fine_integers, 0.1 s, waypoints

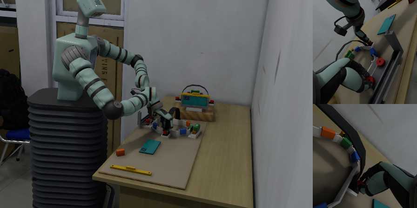R 514 -158 52, 1 0 -100, 87 -49 1, 11, tips 13 28 105, 18 51 105, 3 51 104. L 436 25 63, 1 0 -100, -77 64 0, 11, tips 12 -27 104, 17 -51 105, 4 -51 104. Base. Camera 430 -1714 685, 2 95 -30, 100 0 6
51441,-15801,5225,27102,15867,150,1077,1327,2754,10459,1752,5123,10547,332,5059,10394,43649,2480,6276,-13355,28383,-28,1090,1183,-2745,10425,1732,-5132,10489,357,-5058,10380,0,0,0

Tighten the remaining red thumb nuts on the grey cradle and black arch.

51441,-15801,4825,29031,12083,17,1153,1226,2750,10511,1755,5198,10596,316,5218,10540,43449,2679,5476,-7316,30596,26,1234,1233,-2738,10490,1744,-5130,10514,357,-5258,10580,2,8,6
